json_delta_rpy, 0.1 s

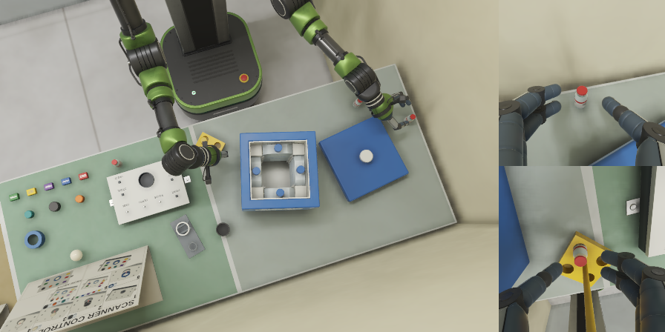R 614 -126 89, -15 0 -99, -14 -99 2, 47, tips 0 -33 146, 12 32 146, -12 31 147. L 664 556 91, 27 80 -54, 95 -32 0, 50, tips 0 34 145, 12 -33 147, -12 -33 147. Base. Camera 858 -70 1350, -14 5 -99, 30 96 1

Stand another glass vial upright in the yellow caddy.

{"right": {"position": {"x": 0.7, "y": -22.0, "z": 10.4}, "rotation": {"roll": -1.1, "pitch": -5.4, "yaw": -0.5}, "grip": 0.40}}
